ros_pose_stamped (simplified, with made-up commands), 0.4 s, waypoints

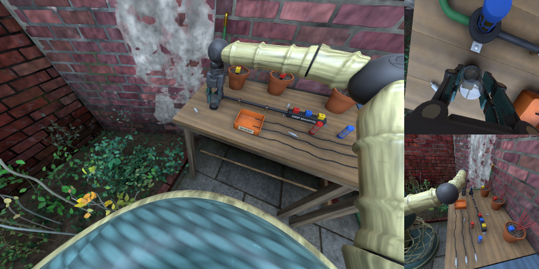R 714 218 55, 0 0 -100, 2 -100 0, 41. Camera 121 31 479, 60 26 -76, 40 -92 0
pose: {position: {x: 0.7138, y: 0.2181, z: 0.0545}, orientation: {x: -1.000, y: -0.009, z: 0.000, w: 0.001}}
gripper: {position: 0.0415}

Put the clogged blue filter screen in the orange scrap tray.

pose: {position: {x: 0.7140, y: 0.2183, z: 0.0566}, orientation: {x: -1.000, y: -0.009, z: 0.000, w: 0.001}}
gripper: {position: 0.0611}
